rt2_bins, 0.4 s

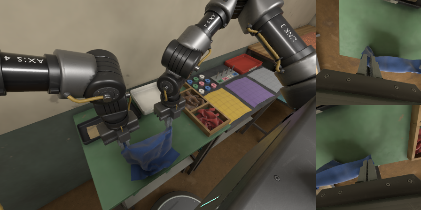R 389 -77 140, -7 0 -100, -7 -100 0, 2. L 403 112 159, -7 0 -100, -7 -100 0, 9. Base. Camera 161 175 615, 52 -43 -74, -60 -80 5

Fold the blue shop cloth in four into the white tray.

0 162 126 106 128 133 128 248 161 125 101 128 133 128 245 128 128 128
